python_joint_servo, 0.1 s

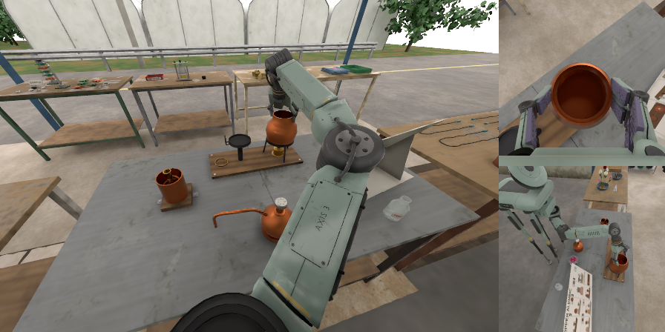R joints 58 111 -84 61 -97 83 44, 880 -348 1026, 39 -35 -85, -64 -76 2, 89. Torso joints 586. Base. Head -15 40. Camera 239 -22 1325, 74 -20 -64, -26 -97 0
arm.servo_j([1.005, 1.933, -1.474, 1.057, -1.699, 1.441, 0.774])
arm.gripper.move(0.089)
torso.move(0.586)
base.move(0.000, 0.000, 0.000)
head.move(-0.262, 0.698)

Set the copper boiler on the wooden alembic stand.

arm.servo_j([1.012, 1.927, -1.476, 1.074, -1.703, 1.436, 0.785])
arm.gripper.move(0.079)
